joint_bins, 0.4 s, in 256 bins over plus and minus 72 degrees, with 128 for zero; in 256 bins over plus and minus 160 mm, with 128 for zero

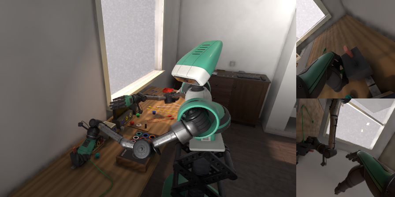R joints 56 35 -51 114 52 -15 -61, 563 65 279, 90 40 -13, -34 87 35, 96, tips 15 -12 123, 21 106 124, 4 106 125, -13 107 122, -28 104 102. L joints 62 18 -35 61 1 -103 94, 652 303 38, 6 -2 -100, -15 -99 1, 0, tips 13 -36 106, 18 -58 108, 6 -45 63, -10 -43 56, -22 -42 51. Torso joints 207. Base. Camera 131 903 746, 21 -89 -41, -97 -23 0

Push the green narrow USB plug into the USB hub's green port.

127 128 129 129 127 127 128 255 128 128 128 128 128 128 128 128 128 128 128 128 128 128 128 124 131 129 135 128 126 128 0 127 138 136 126 120 136 128 127 127 128 128 128 128 128 128 128 128 128 128
